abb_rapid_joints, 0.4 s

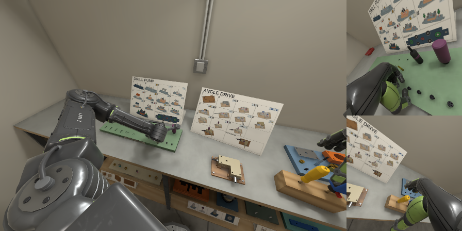R joints 92 52 -64 120 -109 98 -117, 456 -191 315, 0 0 -100, 100 0 0, 96, tips 15 -12 123, 21 106 124, 4 106 125, -13 107 122, -28 104 102. L joints 90 67 -123 124 36 -90 131, 390 392 42, 4 9 -100, -47 -88 -10, 6, tips 17 -32 106, 18 -62 108, 6 -43 74, -10 -40 66, -21 -39 60. Torso joints 458. Base. Head 36 40. Camera 91 51 596, 62 44 -64, 58 -81 0
T_ROB_R: MoveAbsJ [91.8,51.5,-63.7,120.4,-109.5,98.3,-117.5], vmax, fine, tool0;
T_ROB_R: g_MoveTo 96.0;
T_ROB_R: Set_thumb [15.0,-12.0,123.1];
T_ROB_R: Set_index [21.1,105.7,124.2];
T_ROB_R: Set_middle [4.0,106.3,125.3];
T_ROB_R: Set_ring [-12.5,106.7,121.6];
T_ROB_R: Set_little [-28.1,104.4,102.2];
T_ROB_L: MoveAbsJ [90.4,67.5,-123.2,123.9,35.8,-90.1,131.5], vmax, fine, tool0;
T_ROB_L: g_MoveTo 6.2;
T_ROB_L: Set_thumb [17.4,-31.5,106.2];
T_ROB_L: Set_index [18.1,-62.3,107.9];
T_ROB_L: Set_middle [6.1,-43.1,74.3];
T_ROB_L: Set_ring [-9.6,-40.4,66.0];
T_ROB_L: Set_little [-21.2,-39.4,59.8];
Set_torso [457.5];
Set_base [0.0,0.0,0.0];
Set_head [35.5,39.9];

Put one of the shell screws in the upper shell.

T_ROB_R: MoveAbsJ [91.9,51.5,-63.7,120.4,-109.4,98.5,-117.5], vmax, fine, tool0;
T_ROB_R: Set_thumb [14.9,-12.0,123.1];
T_ROB_L: MoveAbsJ [90.3,67.3,-124.3,123.7,35.0,-89.7,132.6], vmax, fine, tool0;
T_ROB_L: g_MoveTo 7.5;
T_ROB_L: Set_thumb [17.3,-30.6,106.7];
T_ROB_L: Set_index [18.0,-63.3,108.3];
T_ROB_L: Set_middle [6.1,-43.2,74.7];
T_ROB_L: Set_ring [-9.7,-40.5,66.3];
T_ROB_L: Set_little [-21.2,-39.5,59.3];
Set_torso [456.5];
Set_base [0.0,0.1,0.0];
Set_head [35.7,39.9];
